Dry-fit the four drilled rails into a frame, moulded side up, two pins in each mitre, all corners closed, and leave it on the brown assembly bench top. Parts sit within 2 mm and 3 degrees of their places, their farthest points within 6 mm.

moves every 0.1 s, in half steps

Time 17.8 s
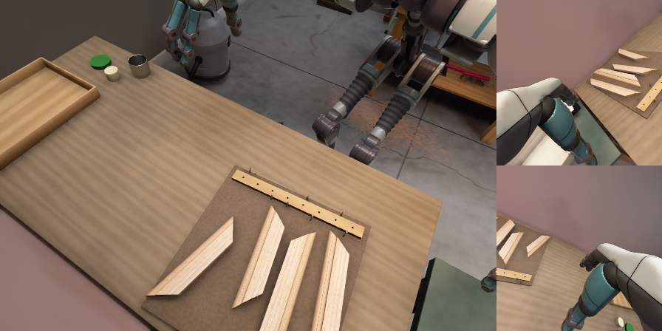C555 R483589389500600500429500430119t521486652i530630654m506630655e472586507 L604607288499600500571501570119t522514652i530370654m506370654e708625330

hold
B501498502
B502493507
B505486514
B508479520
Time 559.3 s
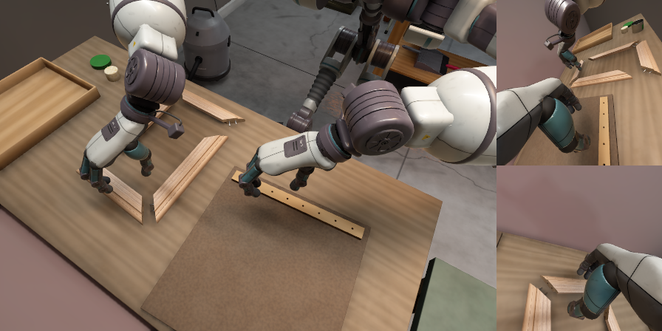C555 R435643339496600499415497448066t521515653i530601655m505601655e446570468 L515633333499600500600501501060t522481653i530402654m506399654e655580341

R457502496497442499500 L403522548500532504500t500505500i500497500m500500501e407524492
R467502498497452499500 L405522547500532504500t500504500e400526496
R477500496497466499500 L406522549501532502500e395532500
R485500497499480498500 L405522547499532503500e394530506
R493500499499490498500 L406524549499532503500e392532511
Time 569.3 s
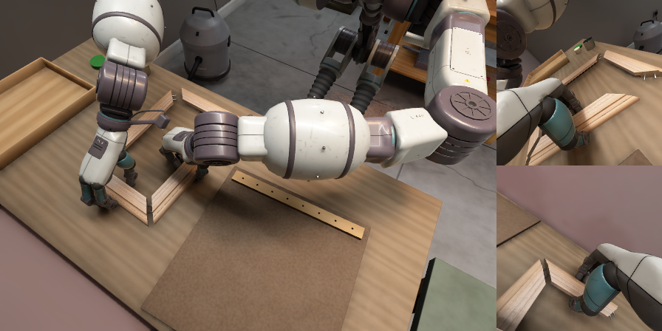C555 R429655337498600497448496415040t522525653i529586655m506585655e441581475 L467655357497600502581503441041t522475653i530414655m507414654e599602346

R501504497500498500500 L498504496501504502500
R502504499 L500504496
R501504502 L499504494
L497504495
R503504501 L495504498
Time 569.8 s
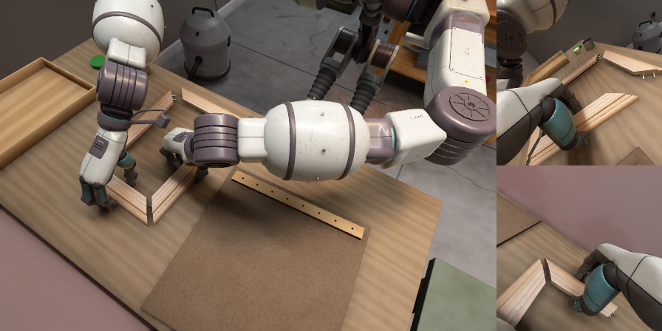C555 R429655337498600497448496415040t522525653i529586655m506585655e441581475 L467655356497600502580504440041t522475653i530414655m507414654e598603346

Rt499513498
R502504499501500497500
L497504499501500502500
R500506500
hold
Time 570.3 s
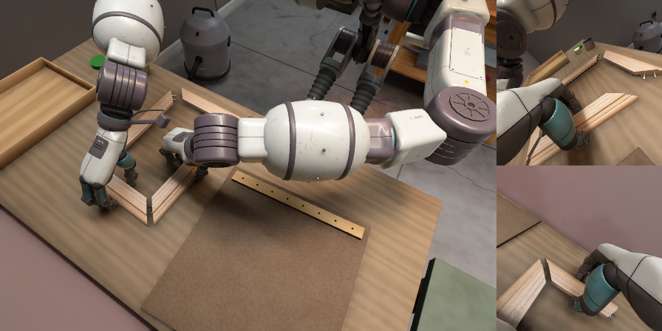C555 R429655337498600497448496415040t522525653i529586655m506585655e441581475 L467655356497600502580504441041t521475653i530414655m507414654e598603346

hold
hold
L497504499500498500500e500494500
R498504501500502500500 L498504501e504492500
R500504500
L496504502
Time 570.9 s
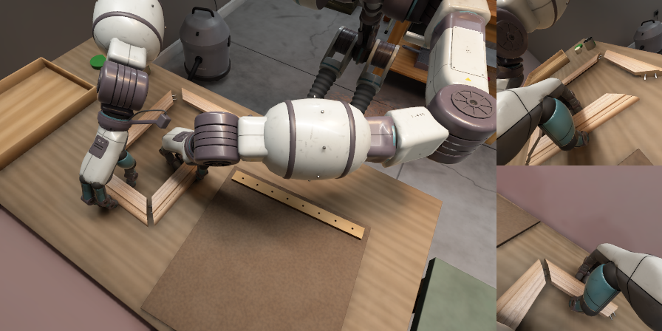C555 R429655337498600496447496415040t522525653i529586655m506585655e441581475 L467655356497600502581503442041t521475653i530414655m507414654e599601346

R501506502 L496504500
R500504504502498499500 L495504496
R499504503 L498504496501502502500
R499506498t498513498
hold
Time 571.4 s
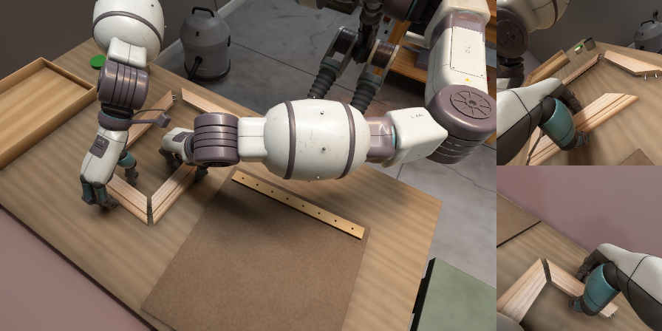C555 R429655337498600497447496415040t522525653i529586655m506585655e441581475 L466655356497600502581504441041t521475653i530414655m507414654e599602346

R499504498500498500500 L497504499500502500500
hold
hold
hold
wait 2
R501506497502496499500 L499504498501506502500
